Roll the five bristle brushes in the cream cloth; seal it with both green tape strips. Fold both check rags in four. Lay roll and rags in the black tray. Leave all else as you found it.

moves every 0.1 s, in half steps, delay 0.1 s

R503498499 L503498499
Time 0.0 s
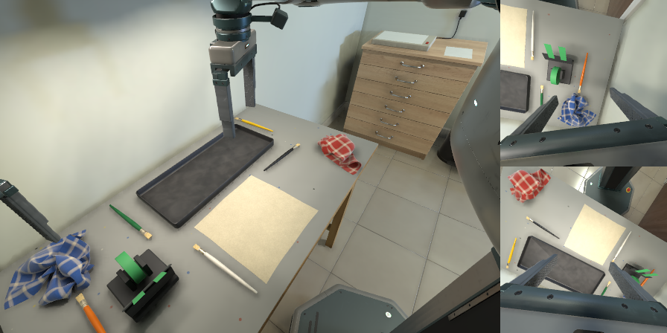C542 R492573371500600500468500405128e540516440 L405589288500600500468500405128e459551229

L502498494
L501498487 B500499498
L499498478500498500500 B499497495
L497498471500496500500 B499496492
L497498462500494500500 B499495489
L495496452500494500500 B499494487
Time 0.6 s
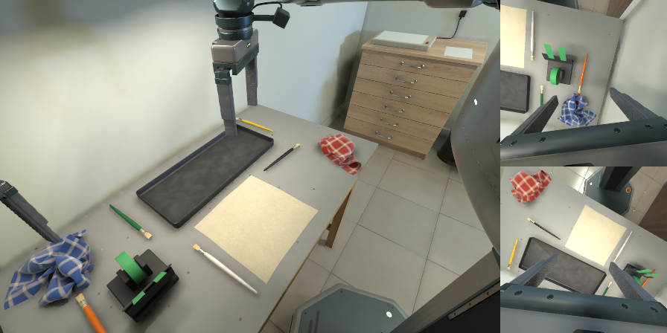C542 R493573373500600500467500406128e542516442 L405589288500600500468500405128e459552229

L491498440500494500500 B499492485
L491498431500492500500 B498491483
L491498424500492500500 B498491481
L492498418500490500500 B498490480
L489496410500490500500 B498489478
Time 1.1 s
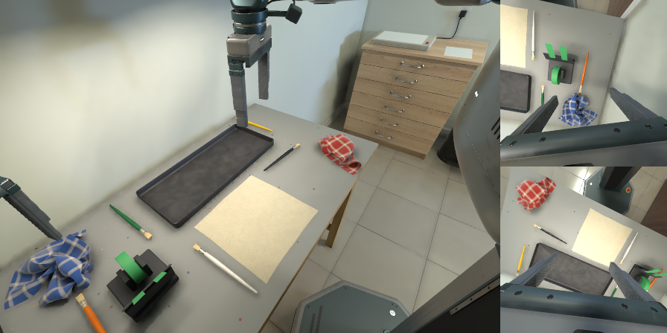C542 R500573382500600500462500408128e553516448 L405589289500600500467500406128e459552230

L488500406500488500500 B497488477
L489498404500488500500 B497488476
L488498401500488500500 B498488476
L487496399500488500500 B498488475
L485500398500490500500 B497488475
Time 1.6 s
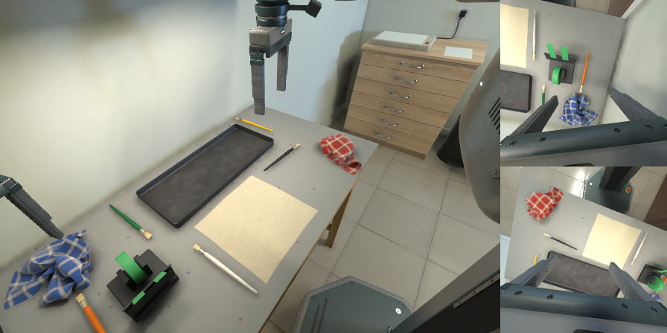C542 R512573394500600500454500411128e570516456 L406589290500600501468501405128e460553231

L486498400500490500500 B497488476
L488498401497490501500 B498488477
L488496406497488501500 B498488477
L489500410498488499500 B497489478
L488498416500490500500 B498490479
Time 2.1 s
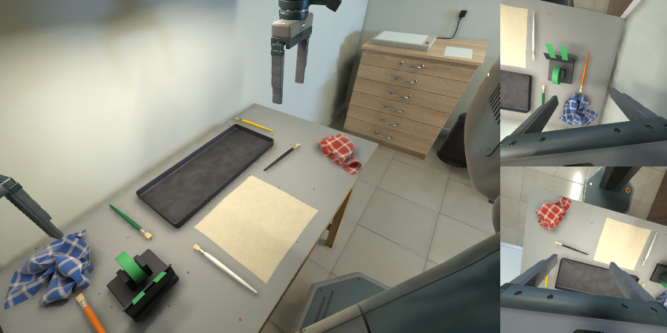C542 R525573406500600500447500415128e588516462 L406589290500600500467500406128e461551232

L491498420500492500500 B498491481
L490498428500492500500 B498492483
L492498438500492500500 B498492485
L493496445 B499493487
L496498455500496500500 B499495490
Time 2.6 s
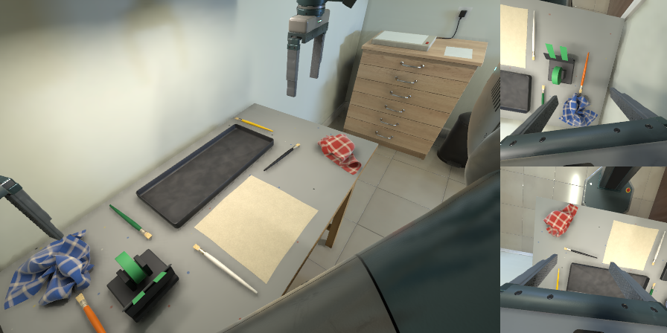C542 R536573414500600500441500419128e602516466 L406589289500600500467500406128e463549233

L497498466500496500500 B499497492
L498498475 B500497495
L497498486
hold
hold
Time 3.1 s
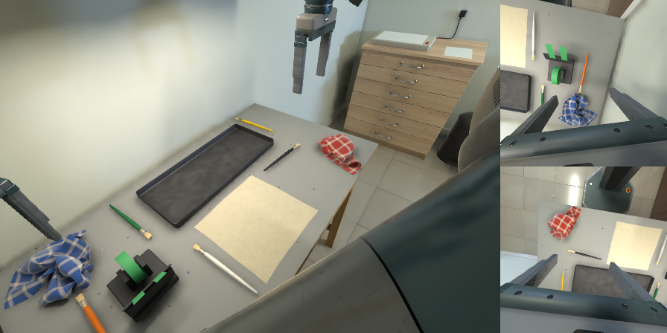C542 R540573417500600500439500421128e608516467 L405589288500600500468500405128e464548233

hold
hold
R503500499 L503500499
R502512501e498514499 L503510499e498512506
R502530501e498532499 L503528499e498530506
R504548500e500550500 L504546500e499548506
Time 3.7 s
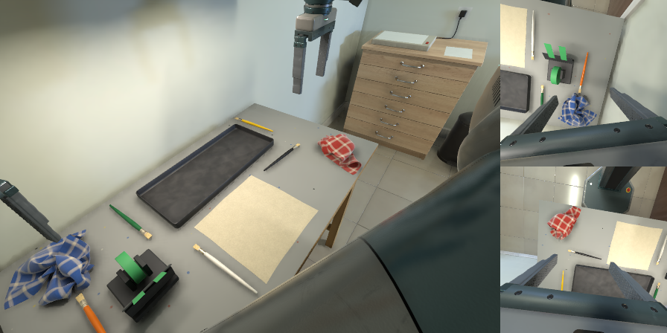C542 R539574417500600500439500421128e607517467 L405589288500600500468500405128e464549233

R503560499e500558500 L502558501e499556506
R503560499e500558500 L502558501e499556506
R503556499e498556499 L503556499e499554506
R502546501e498550499 L504546500e498550506
R502536501e497544501 L504536500e495546507
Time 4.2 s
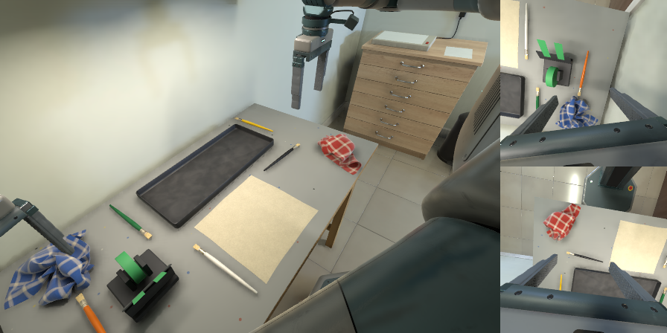C542 R539586417500600500439500421128e608528467 L405602288500600500468500405128e464560233

R502520501e497530501 Le495532507
hold
hold
hold
hold
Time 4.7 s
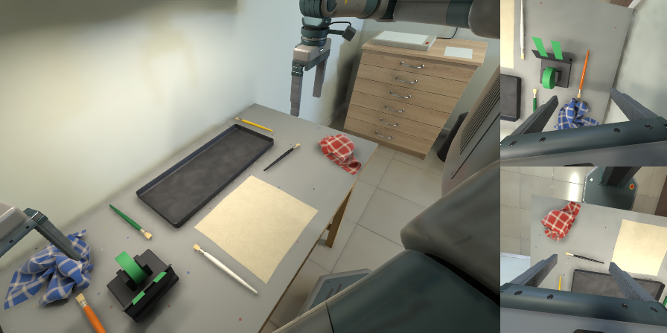C542 R539590417500600500439500421128e607534467 L405606288500600500468500405128e464566233

hold
R502504501500506500500 L502502501500502500497
R501508503500512500491 L502506501500504500488e497492497
R498518504500522500500 L504512500500506500500e497488492
R495524507500532500493 L504516500500508500479e498486488
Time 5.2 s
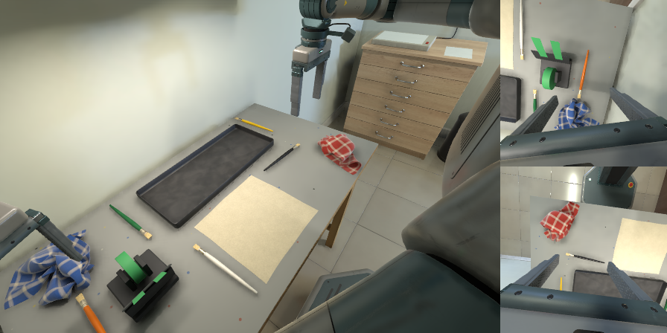C542 R539592417500600500436500423119e607534467 L405607288500600500466500406128e464566232

R492532508500540500500 L507520499500510500500e500490489
R490534509500544500494 L506522501500512500475e499492491
R492536508500544500500 L506524501500514500500e501494492
R492534508502544501493 L506524501500514500490e501496494
R492534509501546503500 L506526501502514501500e502500494
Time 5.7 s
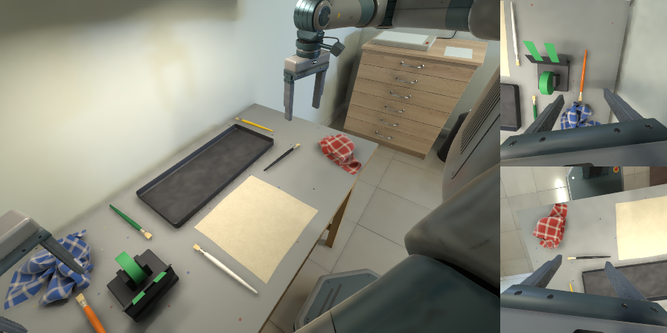C542 R537599419501600500416501446099e607539467 L406612288500600500458500409088e464563229

R492536509499546502493 L506528501502512501491
R492538509499546502500 L506530501500512500500
R492538509500544500493 L506532501499512502491
R492538509500544500500 L506534501499512502500
R492538508500544500493 L506534501500512500492
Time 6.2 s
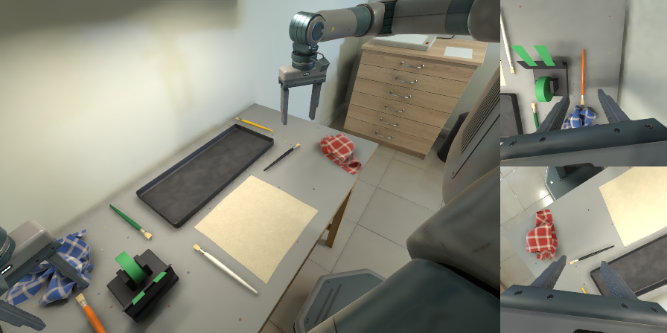C542 R535607421500600500402500478085e607544466 L407619289500600500450500414070e465564228

R492538508502546501500 L506534501500512500500
R492540508502546501493 L506534501500512500493
R490540509502544501500 L506534501500510500500
R492542509500544500493 L504534500500510500494
R490542509499544502500 L504534500500508500500
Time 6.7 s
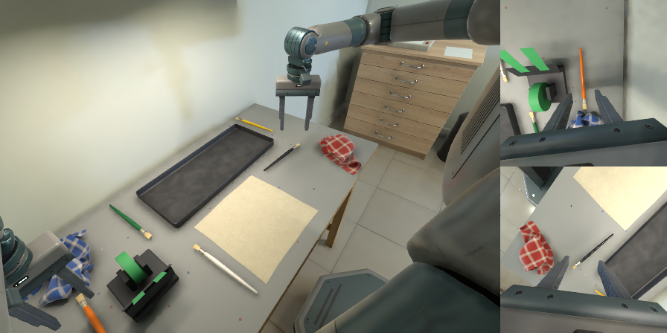C542 R532616423501600500401501512064e607549464 L407627289501600500442500418049e466567228

R492544508499546502493 L504534500499508502496
R492546508501546503500 L504534500499506502500
R492550508502544501492 L504534500499506502497
R492552509500544500500 L504534502502504501500
R492558509500544500493 L504534502502504501500
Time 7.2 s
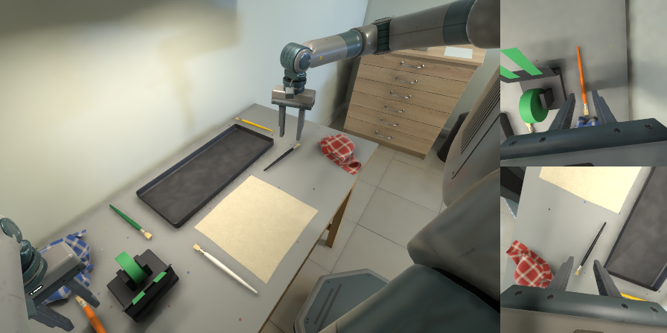C542 R530626424500600500411500545049e607556462 L408635289500600500438500421042e468569228

R490564509500544500500 L504534500
R492570508502540501500 L504532500500502500500
R495564507502530501500 L503524499
R498552504501518503500 L502516501500500500503
R500530500499508502500
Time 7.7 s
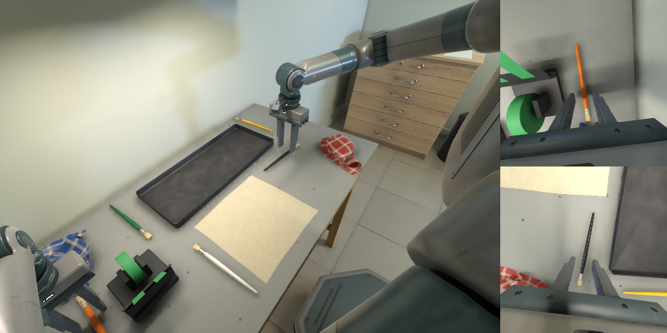C542 R528641426501600500427501569042e606564458 L408643289500600500437500423043e469572229

R501512498499502502503 L503500499499500502495
R502502501
R502500501500500500495
hold
hold
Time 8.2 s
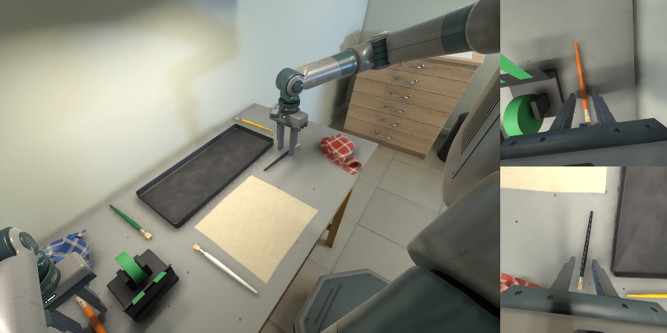C542 R527643426500600500429500570040e606566457 L408643289500600500437500422040e469573229

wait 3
R504498500
R504496500 L504496500
hold
R504498500
L504496502
hold
hold
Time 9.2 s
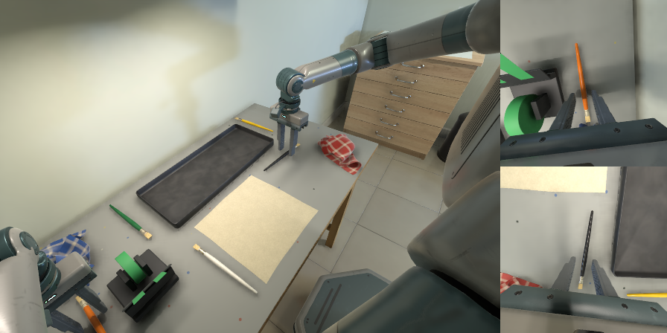C542 R528643426500600500429501570040e607566458 L408643289500600500437500422040e469573229

hold
R503500499 L503500499
R502504501 L503504499
R502508501 L503508499
R502510501 L502510501
R501510498502500501500 L500510500
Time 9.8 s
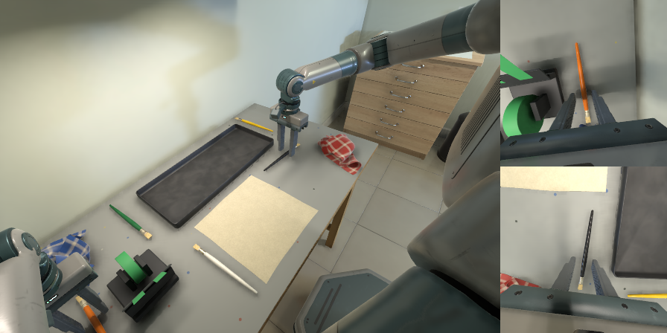C542 R528644426500600500429501570040e607567457 L408644289500600500437500422040e469573229

R501510498 L500510500
R501510498 L503510499
R502510501 L503510499501502498500
R502510501 L503510499
R502512501 L502508501
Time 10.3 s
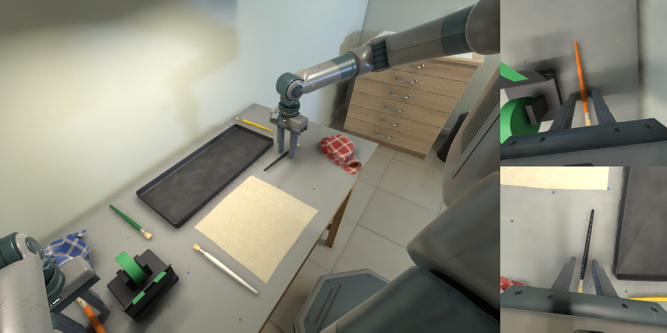C542 R528647426500600500429500570040e606568457 L408647289500600500436500423040e470574230

R500510500 L502508501
R500508500 L502506501
R502498501 L503496499
hold
hold
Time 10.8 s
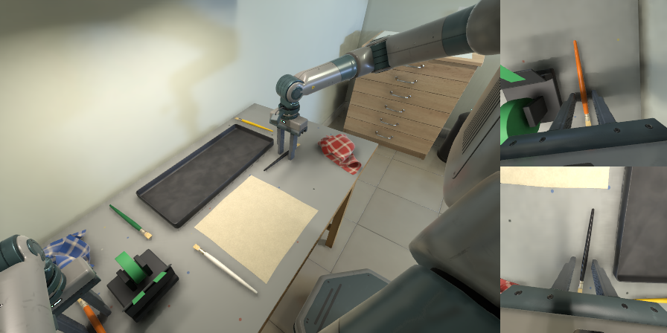C542 R528648426500600500429500570040e606569456 L408648289501600500436500423040e470574230

hold
hold
hold
R503498499499500502493 L502498501499500502493
R503498499499500502484 L502498501499498502484
hold
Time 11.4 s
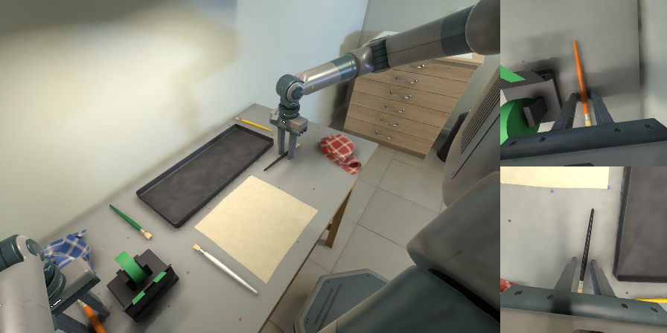C542 R528648426500600500429500570024e606569456 L408648289500600500436500423024e470574230

R503498499500500500491 L502496501500500500491
hold
R503498499500500500494 L502496501502500501494
L503496499
R503498499 L503496499
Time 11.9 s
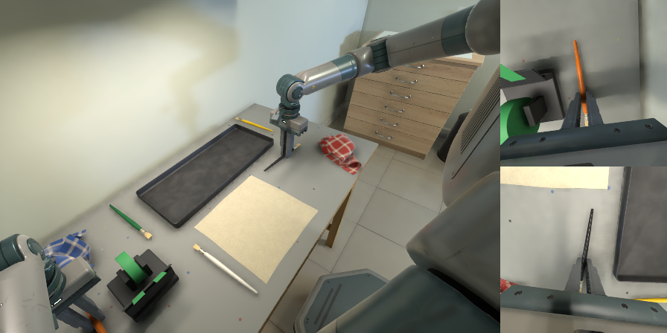C542 R528648426500600500429500570011e607569457 L408648289500600500437500423013e470574230

hold
R503498499500500500497 L502496501499500502495
hold
hold
hold
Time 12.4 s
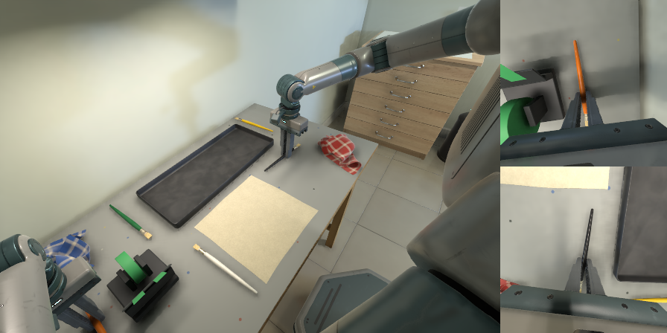C542 R528648426500600500429500570011e607569457 L408648289499600500437500423013e470574230

R502496501 L503486499
R502494501 L503472499
R502490501 L502444501
R503486499 L502420501499500497500
R503482499 L502394501
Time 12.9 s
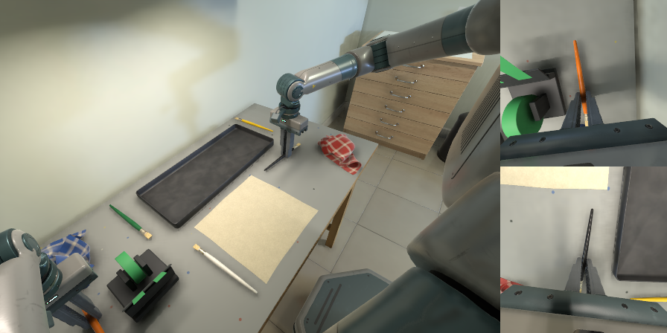C542 R528647426500600500429500570011e607568457 L408642289499600500437499423013e470573229

R501480498 L503378499
R501480498 L503370499
R503480497 L506370501500502500500
R503480497 L528384512500510500500e477450497
R504478495 L554404527500522500500e480438487
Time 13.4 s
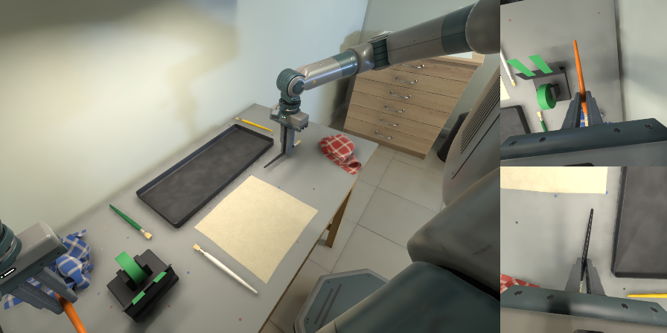C542 R528643426500600500429500570011e607567457 L408617289500600500436500423013e465564227

R502478494 L581434539499532497500e485446485
R504478495 L599460547499540497500e492470492
R504480495500498500500 L609482551501544498500e494482499
R503480493 L610492552501546498500e494488504
R504482491 L612498555502546496500e493496512
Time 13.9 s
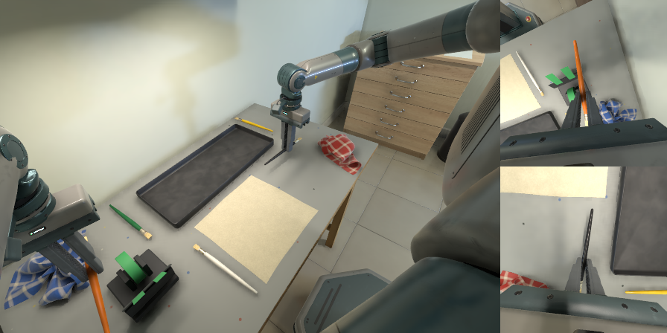C542 R528639425500600500428500570011e606565458 L426605298499600499419499442013e463554224

R503482488498498499500 L611502556502546496500
R505482489 L610508558501546498500e489512535
R503482488500498500500 L609510560501546498500e486508542
R506484487500498500500 L607514561501546498500e486512548
R504484486500496500500 L608516564501546498500e487522560
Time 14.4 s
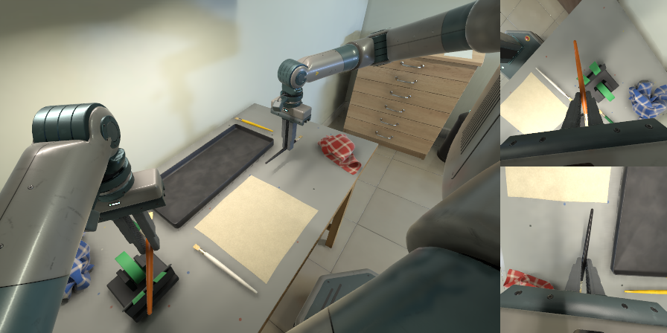C542 R528635422500600500428500569011e606564459 L449606311500600500404499473013e461554227

R504486485 L605518565501546498500e484518567
R504486485 L605520565500546500500e484516574
R505488483500498500500 L603524564501544498500e486518579
R505488483500496500500 L604526567501544498500e484512587
R504490480 L602528566501544498500e490518594
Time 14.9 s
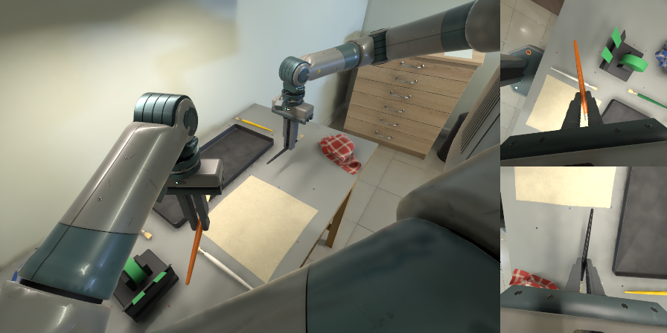C542 R529633419500600500426500567011e605563459 L471611325500600500400500507013e458558241

R506492481500496500500 L602530568500546500500e496526601
R506492481 L602536568500546500500e503536604
R506494481500496500500 L600544567500544500500e502524606
R504494480 L597556563501542498500e509524600
R504494480500496500500 L589566560501540498500
